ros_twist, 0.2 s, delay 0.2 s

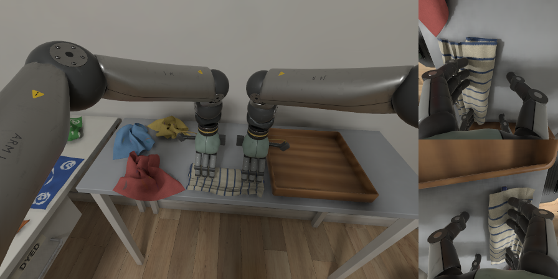R 605 -92 26, -3 0 -100, -100 6 3, 72, tips 0 -45 145, 23 44 147, 0 44 147, -23 43 147. L 610 54 27, -2 1 -100, 100 -7 -2, 69, tips 0 44 145, 23 -43 146, 0 -42 147, -23 -43 147. Base. Camera 141 7 550, 75 7 -66, 9 -100 0

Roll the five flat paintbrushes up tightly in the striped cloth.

right_twist: {linear: {x: -0.027, y: 0.001, z: 0.014}, angular: {x: 0.00, y: 0.00, z: 0.00}}
right_gripper: {position: 0.075}
right_thumb: {thumb_x: 0.000, thumb_y: 0.000, thumb_z: 0.000}
right_index: {index_x: 0.000, index_y: 0.000, index_z: 0.000}
right_middle: {middle_x: 0.000, middle_y: -0.006, middle_z: 0.000}
right_ring: {ring_x: 0.000, ring_y: 0.000, ring_z: 0.000}
left_twist: {linear: {x: -0.032, y: -0.001, z: 0.011}, angular: {x: 0.00, y: 0.00, z: 0.00}}
left_gripper: {position: 0.071}
left_thumb: {thumb_x: 0.000, thumb_y: 0.000, thumb_z: 0.000}
left_index: {index_x: 0.000, index_y: 0.000, index_z: 0.000}
left_middle: {middle_x: 0.000, middle_y: 0.000, middle_z: 0.000}
left_ring: {ring_x: 0.000, ring_y: 0.000, ring_z: 0.000}
cmd_vel: {linear: {x: 0.000, y: 0.000}, angular: {z: 0.00}}
